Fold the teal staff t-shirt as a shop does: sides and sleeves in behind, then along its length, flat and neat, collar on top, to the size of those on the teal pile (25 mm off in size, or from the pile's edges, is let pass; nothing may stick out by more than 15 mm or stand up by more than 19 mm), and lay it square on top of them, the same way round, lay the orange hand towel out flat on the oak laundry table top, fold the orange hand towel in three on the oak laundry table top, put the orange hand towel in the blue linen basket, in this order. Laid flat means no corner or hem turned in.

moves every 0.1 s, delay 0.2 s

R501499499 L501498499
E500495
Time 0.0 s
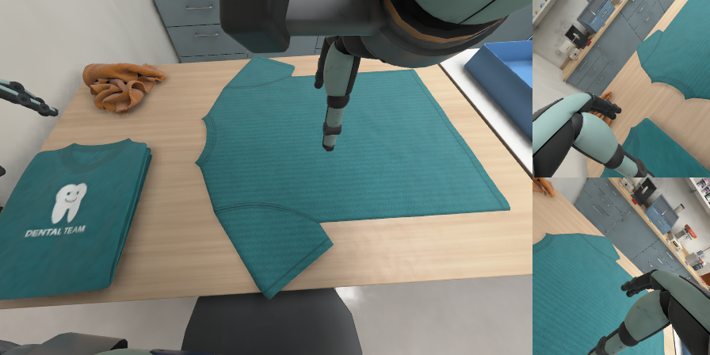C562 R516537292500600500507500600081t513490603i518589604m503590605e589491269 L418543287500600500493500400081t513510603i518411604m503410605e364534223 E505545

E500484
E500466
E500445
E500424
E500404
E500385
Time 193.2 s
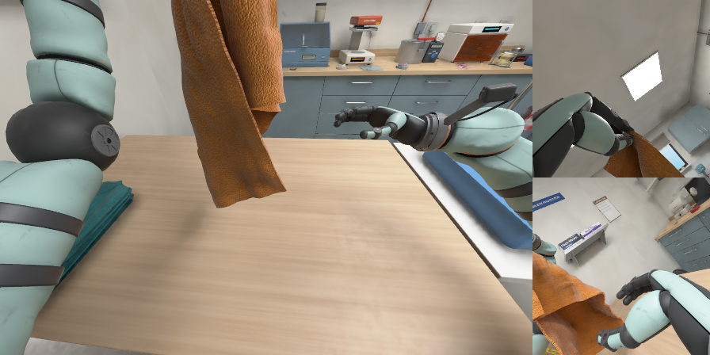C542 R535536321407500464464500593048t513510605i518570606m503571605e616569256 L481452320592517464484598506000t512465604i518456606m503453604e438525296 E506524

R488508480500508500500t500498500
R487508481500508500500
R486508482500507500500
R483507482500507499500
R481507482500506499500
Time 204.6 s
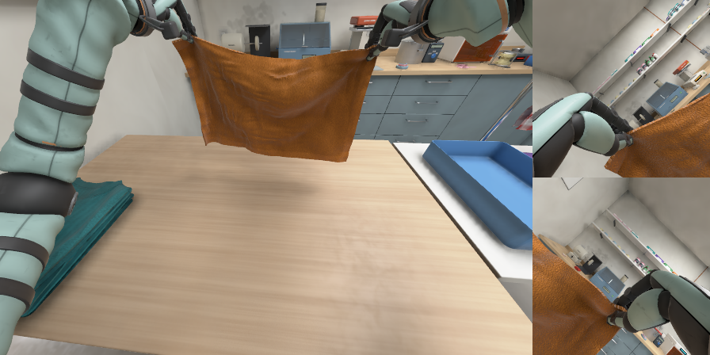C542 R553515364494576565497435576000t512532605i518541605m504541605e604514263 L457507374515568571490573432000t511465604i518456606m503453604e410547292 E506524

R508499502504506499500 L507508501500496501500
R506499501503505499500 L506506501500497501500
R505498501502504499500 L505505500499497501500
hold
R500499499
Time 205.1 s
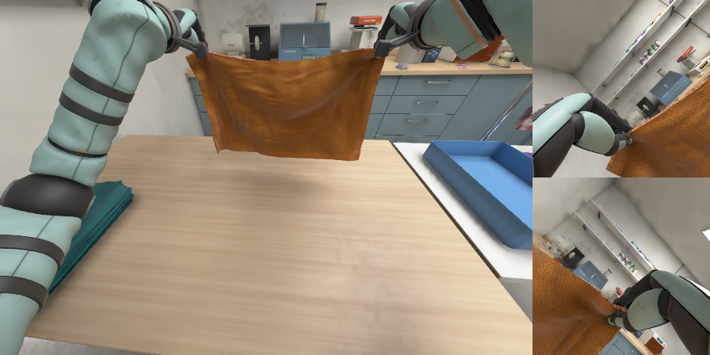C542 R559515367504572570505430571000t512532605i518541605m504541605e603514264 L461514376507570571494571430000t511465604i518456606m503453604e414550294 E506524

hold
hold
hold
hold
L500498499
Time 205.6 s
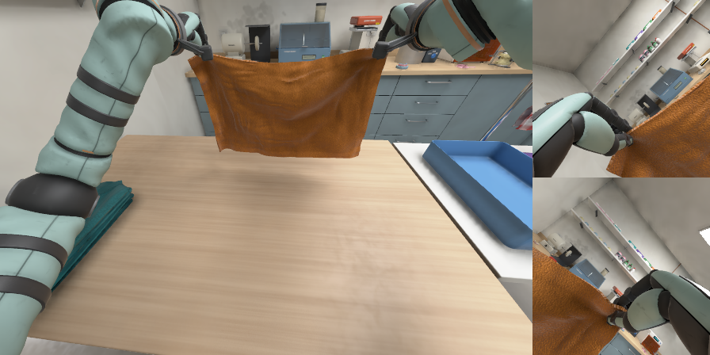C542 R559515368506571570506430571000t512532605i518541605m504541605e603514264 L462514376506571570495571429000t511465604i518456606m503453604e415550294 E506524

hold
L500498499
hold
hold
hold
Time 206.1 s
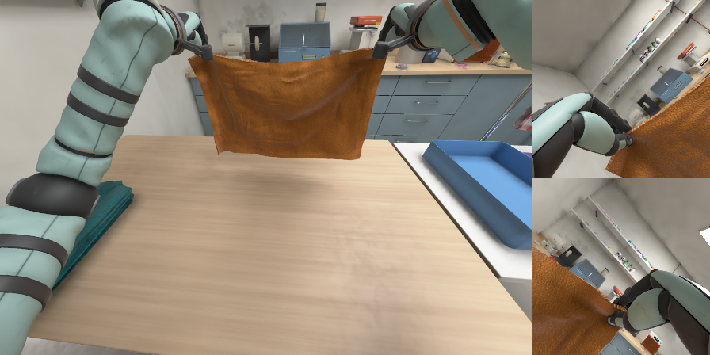C542 R559515368506571570506430571000t512532605i518541605m504541605e603514264 L462514376506571570495571429000t511465604i518456606m503453604e415550294 E506524

hold
hold
hold
hold
hold
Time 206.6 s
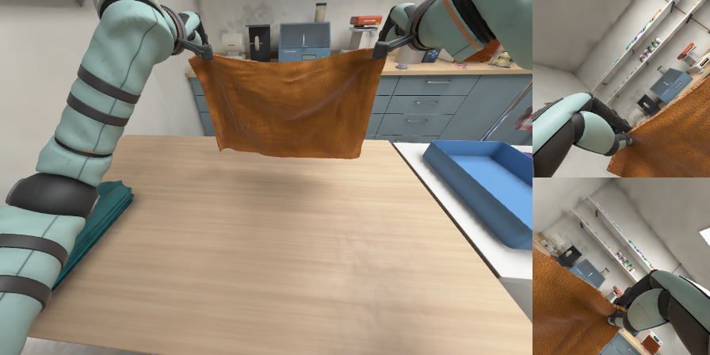C542 R559515368506571570506430571000t512532605i518541605m504541605e603514264 L462514376506571570495571429000t511465604i518456606m503453604e415550294 E506524

hold
hold
hold
hold
hold
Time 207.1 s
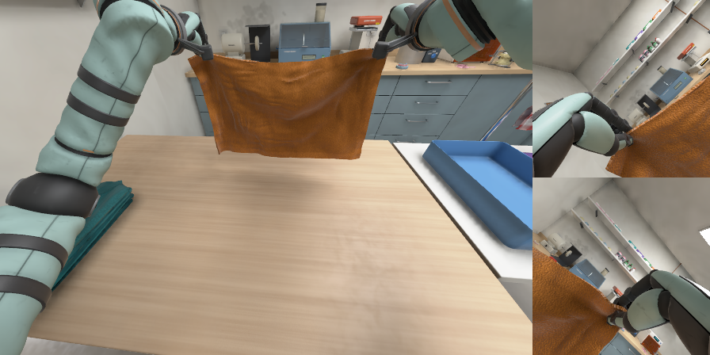C542 R559515368506571570506430571000t512532605i518541605m504541605e603514264 L462514376506571570495571429000t511465604i518456606m503453604e415550294 E506524

hold
hold
hold
hold
hold
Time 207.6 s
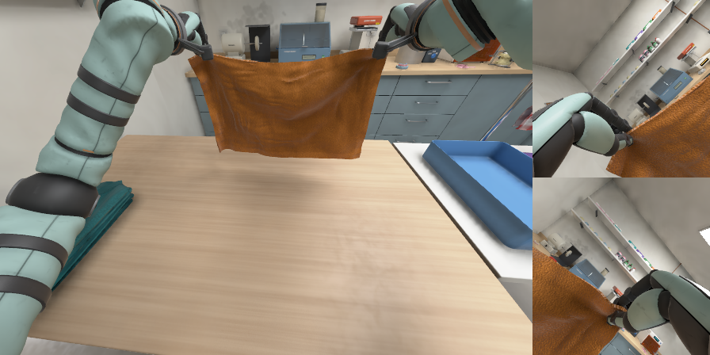C542 R559515368506571570506430571000t512532605i518541605m504541605e603514264 L462514376506571570495571429000t511465604i518456606m503453604e415550294 E506524

hold
hold
hold
hold
hold
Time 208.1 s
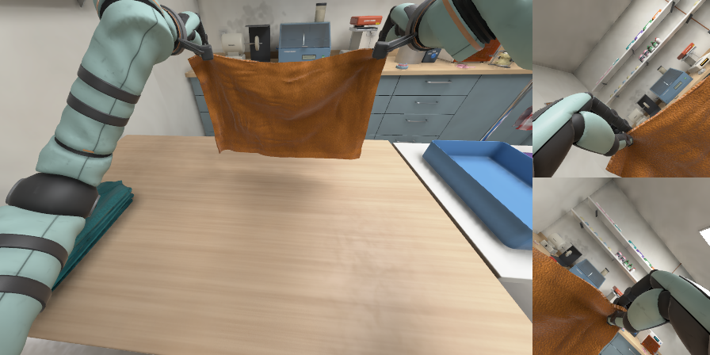C542 R559515368506571570506430571000t512532605i518541605m504541605e603514264 L462514376506571570495571429000t511465604i518456606m503453604e415550294 E506524

hold
Re495491499
Re493482494
Re491479493
Re489478493
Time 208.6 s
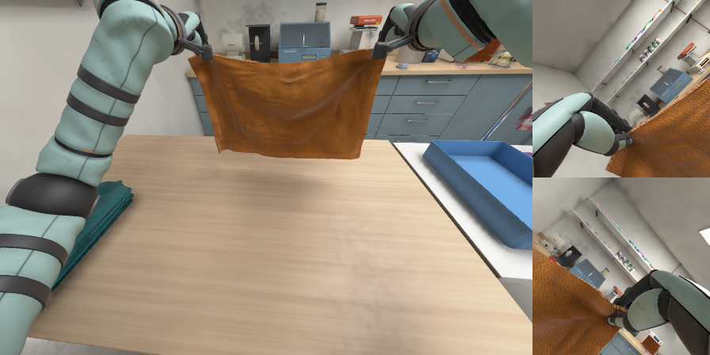C542 R559515368506571570506430571000t512532605i518541605m504541605e603512263 L462514376506571570495571429000t511465604i518456606m503453604e415550294 E506524

Re486477493
Re484478494
Re483479494
R501498499e483481495 L500498499
R504498500500499500500e491492499 L503499500
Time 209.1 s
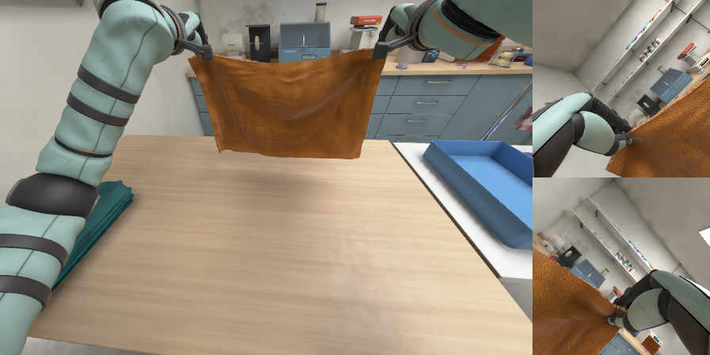C542 R559515368506571570506429571000t512532605i518541605m504541605e597499258 L462514376506571570495571429000t511465604i518456606m503453604e415550294 E506524

R508498501e501504503 L507499501
R513500504500498501500e506509504 L512498504
R518499506500497502500 L516498506
R521499506501497502500 L518499506
R523500507501496502500 L520500506
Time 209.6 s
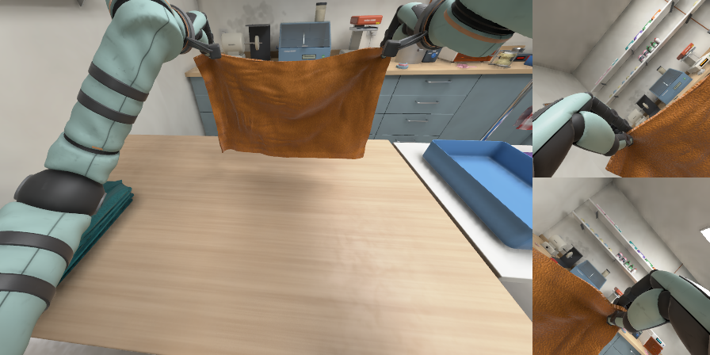C542 R564515370503571570505430571000t512532605i518541605m504541605e595496255 L466514378506571570495571429000t511465604i518456606m503453604e418549295 E506524

R522500507500495501500 L520501507
R521501507500495501500 L519502507
R520501506501496502500 L518502506
R519503506501496502500 L516503505
R517505505499495502500 L516504504500501500500
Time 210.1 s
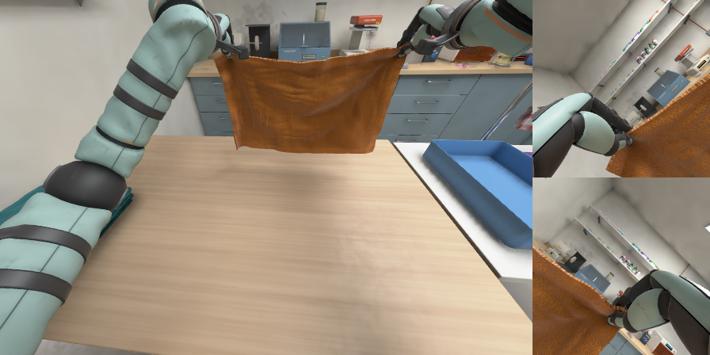C542 R576516375495571570501429571000t512532605i518541605m504541605e600500256 L477516383506571570495571429000t511465604i518456606m503453604e427547297 E506524

R517506505498495502500 L517505504499501501500
R517504504499496502500e478489510 L516507504498500500500
R516505503499496502500e490502511 L514510504498500500500
R512512502497496502500 L512511502498500500500
R509514501497496502500 L509511501498500500500
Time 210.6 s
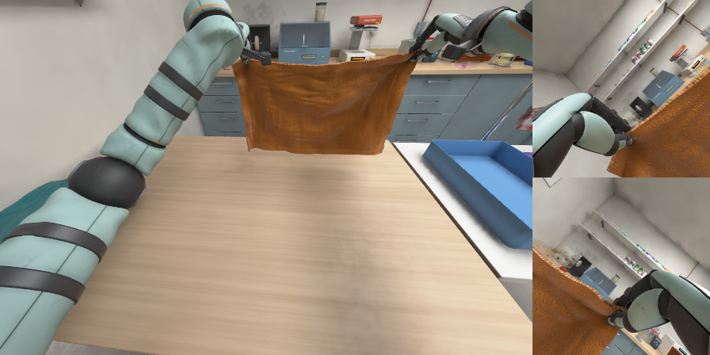C542 R586519379486571569497431572000t512532605i518541605m504541605e596498258 L486520386506573569494569428000t511465604i518456606m503453604e435547299 E506524

R504512499498496501500 L504511500497500500500
R500510498497497501500e501510507 L499510498497500500500
R498509496497498501500 L498510495497500500500
R498511494497498501500 L498511494497500500500
R498511493497497501500 L498511493497500501500
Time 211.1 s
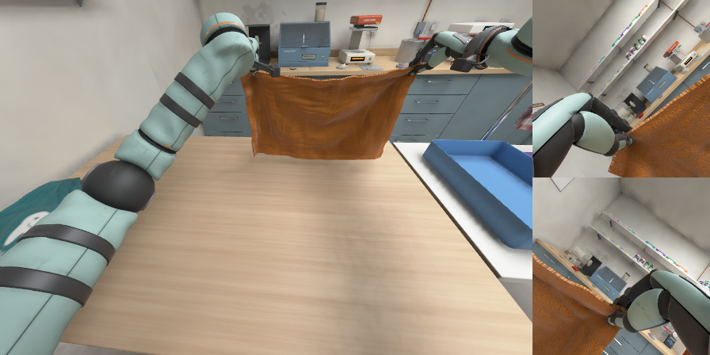C542 R589527379479575563494435576000t512532605i518541605m504541605e596502261 L489527387505576565494565424000t511465604i518456606m503453604e438549299 E506524

R499511492497497501500 L498511492497500501500
R499511490497497501500 L498512490496500500500
R498511488497497501500 L498512488497500500500
R498510488497498501500 L498510489497500500500
R498508489497498501500 L498508490
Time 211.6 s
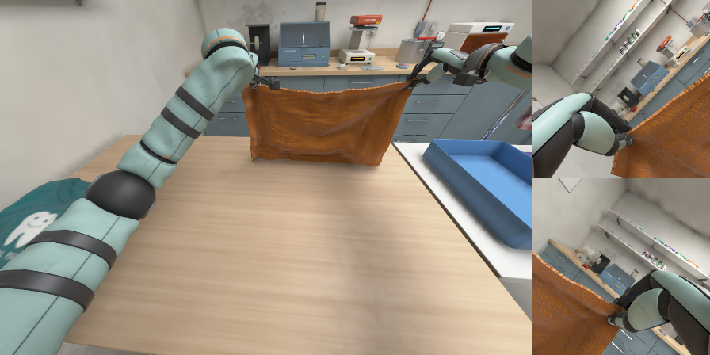C542 R588535375474578557491439579000t512532605i518541605m504541605e599504260 L489535383505580560493560420000t511465604i518456606m503453604e437554298 E506524

R498505491 L498506491498500500500
R499503493499499500500 L498503493
R499501495 L499501496
hold
hold
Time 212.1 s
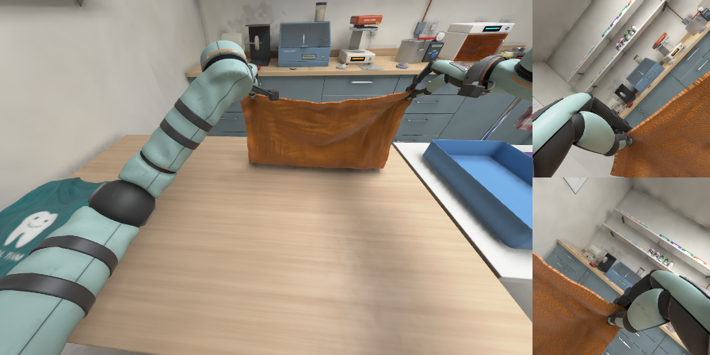C542 R588539371472580554490442581000t512532605i518541605m504541605e602504257 L489539379505582558493558419000t511465604i518456606m503453604e435558298 E506524

hold
hold
hold
L498498498
R498498498
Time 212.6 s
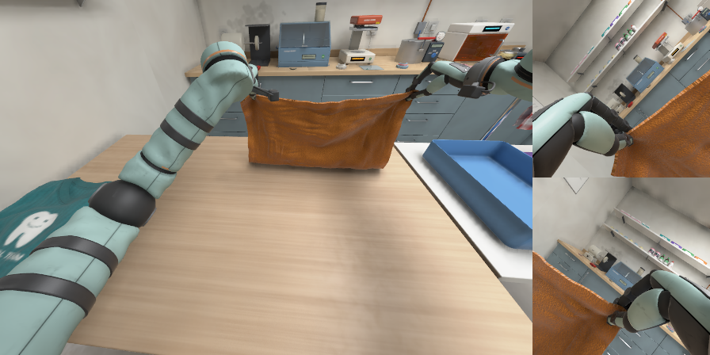C542 R588539371472580553490442581000t512532605i518541605m504541605e602504257 L489539379505582557493558419000t511465604i518456606m503453604e435558298 E506524

hold
hold
hold
hold
hold
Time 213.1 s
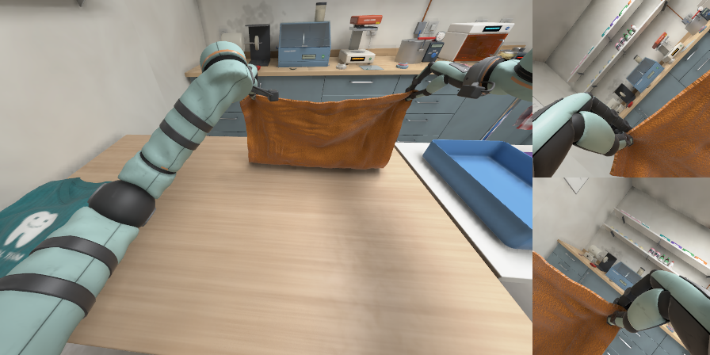C542 R588539371472580553490442581000t512532605i518541605m504541605e602504256 L488539379505582557493558419000t511465604i518456606m503453604e435558298 E506524

hold
B494500500
B481500500
R499495495 B467500500
B455500500
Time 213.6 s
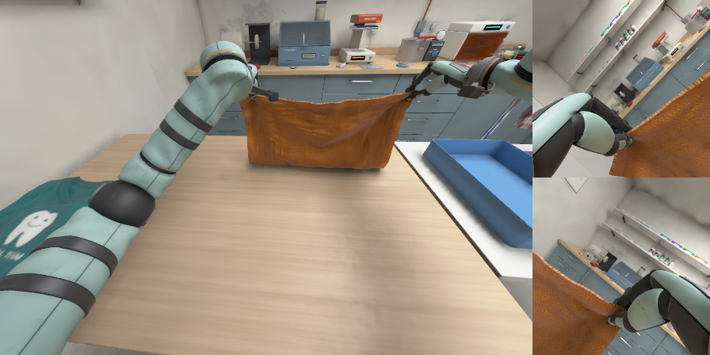C542 R588540370472580553490443581000t512532605i518541605m504541605e602503256 L488540378505582557493557418000t511465604i518456606m503453604e434558297 E506524

B447500500
B444500500
B446500500
B453499500
B464499500
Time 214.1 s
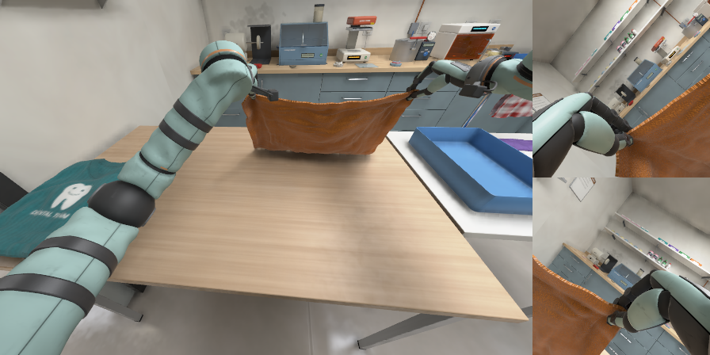C541 R588538371472579554490442581000t512532605i518541605m504541605e603504260 L488539378505582558493558419000t511465604i518456606m503453604e435559302 E506524

B477500500
hold
hold
hold
hold
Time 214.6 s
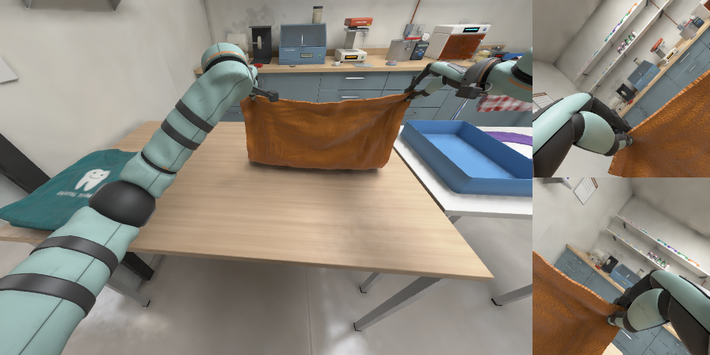C541 R588539372472580554490442581000t512532605i518541605m504541605e602505259 L489539380505582558493558419000t511465604i518456606m503453604e435559299 E506524

hold
hold
hold
hold
hold
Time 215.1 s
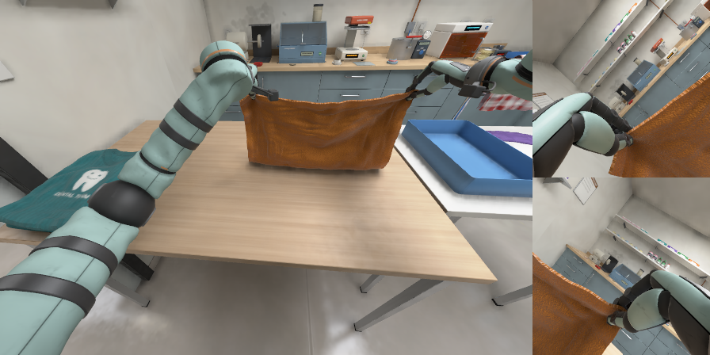C541 R588539371472580554490442581000t512532605i518541605m504541605e602504257 L488539379505582558493558419000t511465604i518456606m503453604e434559298 E506524

hold
hold
hold
hold
hold
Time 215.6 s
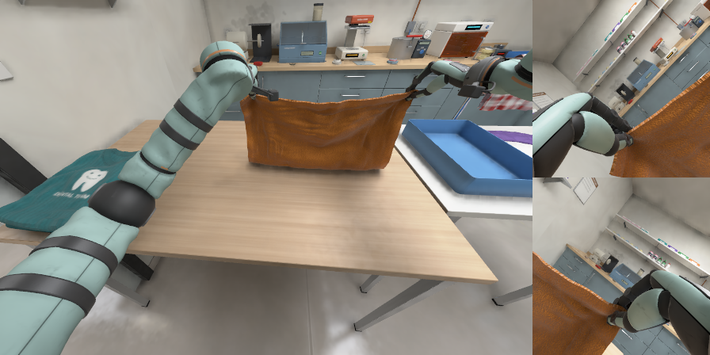C542 R588539371472580553490442581000t512532605i518541605m504541605e602504256 L489539379505582557493558419000t511465604i518456606m503453604e435558298 E506524

hold
hold
hold
hold
hold
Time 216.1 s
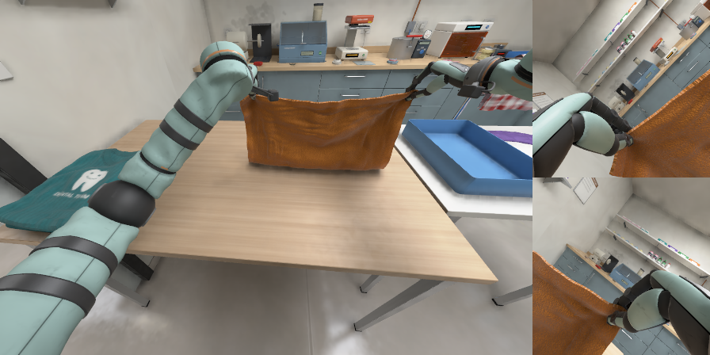C542 R588539371472580553490442581000t512532605i518541605m504541605e602504256 L488539379505582557493558419000t511465604i518456606m503453604e435558298 E506524

hold
hold
hold
hold
hold
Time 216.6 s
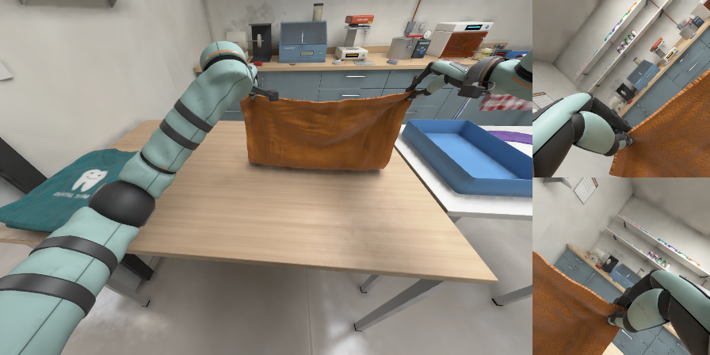C542 R588539371472580553490442581000t512532605i518541605m504541605e602504256 L488539379505582557493558419000t511465604i518456606m503453604e435558298 E506524

hold
hold
hold
R499500496 L499500497
R498502494 L498502494
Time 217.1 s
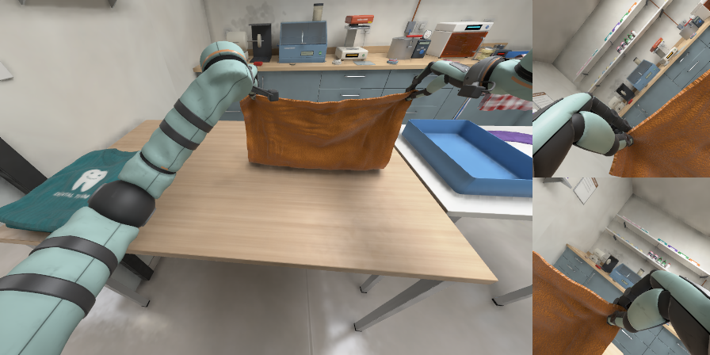C542 R588539371472580553490442581000t512532605i518541605m504541605e602504257 L488539379505582557493558419000t511465604i518456606m503453604e435558298 E506524

R498503492 L498503492
R498504490 L499505491
R498507488499500500500 L499507488499500500500
R498509487 L498509486
R497510485 L498511485
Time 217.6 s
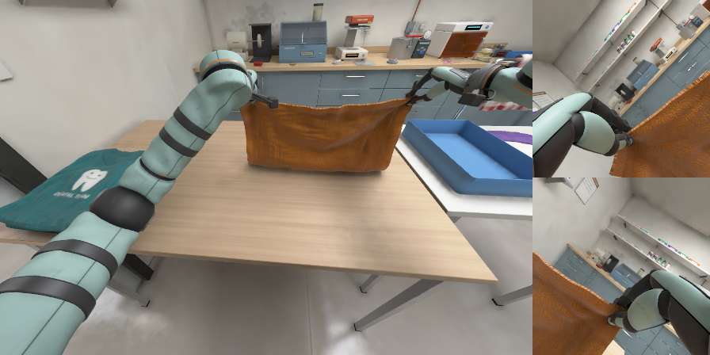C542 R588542367472580553490442581000t512532605i518541605m504541605e605504254 L488542375505582557493557418000t511465604i518456606m503453604e433561297 E506524

R498511483 L498512484
R498512483499499500500 L498512483499500500500
R498513483 L498512483
R497513483499500500500 L498513484499500500500
R497513483 L498513484
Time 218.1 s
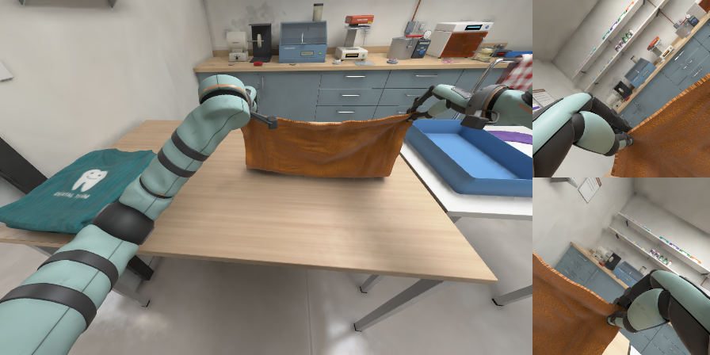C542 R587549359472580552489443582000t512532605i518541605m504541605e612508248 L488549367505582557493557418000t511465604i518456606m503453604e430569295 E506524

R498512483499500500500 L497513484
R498512483 L498513484499500500500e494511495
R497513484 L498513484
R497513484 L497513484
R498513484499500500500 L498514484499500500500
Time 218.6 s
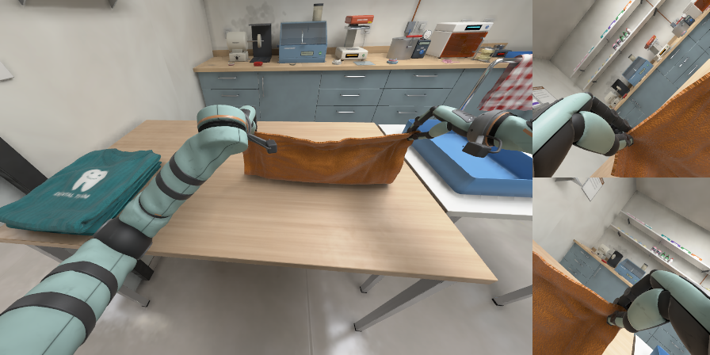C542 R586557350472581551490444582000t512532605i518541605m504541605e620515241 L487557359505583556493556417000t511465604i518456606m503453604e428577292 E506524

R498513484 L498513484
R497513484499499499500e508516493 L498513484499500500500
R497514484 L498514484
R498514484499500500500 L498514484499500500500
R498512486 L497513486
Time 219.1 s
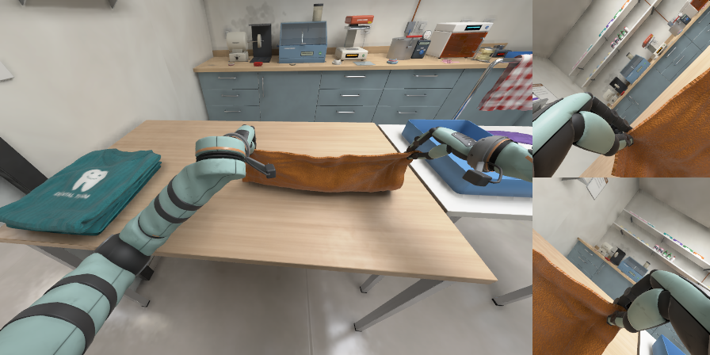C542 R586565343473582550489445583000t512532605i518541605m504541605e626524234 L487565351505583555493555417000t511465604i518456606m503453604e425585288 E506524

R498506491 L498507491499499500500
hold
R499499499
hold
hold
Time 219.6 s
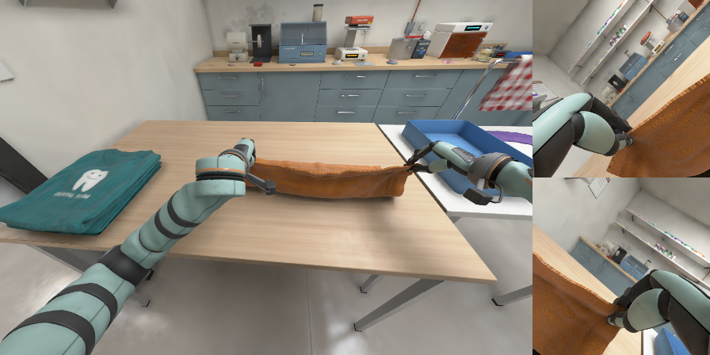C542 R585571338473582550489446583000t512532605i518541605m504541605e628528231 L486571346505584554494554416000t511465604i518456606m503453604e425590285 E506524

hold
hold
hold
hold
hold
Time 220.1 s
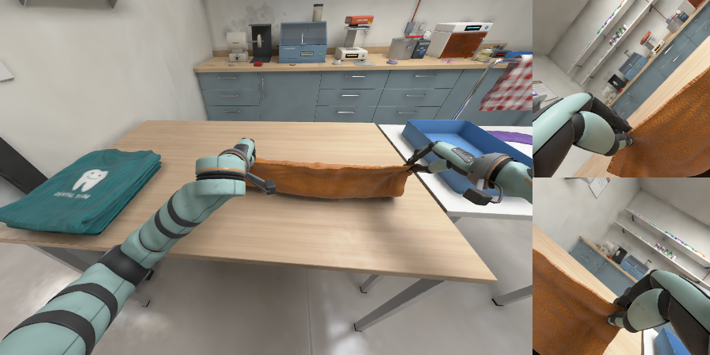C542 R585571338473582550489446583000t512532605i518541605m504541605e628528231 L486571346504584554494554416000t511465604i518456606m503453604e425590285 E506524

hold
hold
hold
hold
hold
